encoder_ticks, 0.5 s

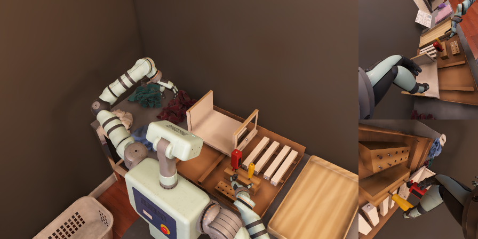R joints 10 47 -33 142 28 -54 -38, 400 -121 167, 92 -2 -39, -3 99 -12, 72, tips 13 -3 105, 18 82 106, 4 82 105. L joints 97 103 -60 100 161 -98 3, 413 340 477, 0 0 -100, -58 82 0, 34, tips 13 -16 104, 17 -62 105, 3 -63 105. Torso joints 250. Base. Camera -336 -485 1373, 50 52 -69, 65 -75 -9
2159,2582,1671,3666,2363,1435,1620,72,13,-3,105,18,82,106,4,82,105,3155,3221,1371,3181,3880,932,2086,34,13,-16,104,17,-62,105,3,-63,105,250,0,0,2048

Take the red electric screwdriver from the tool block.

2205,2344,1582,3569,2186,1432,1599,72,13,-3,105,18,82,106,4,82,105,3155,3220,1370,3181,3879,933,2086,34,12,-15,105,17,-62,105,3,-63,106,250,0,0,2048
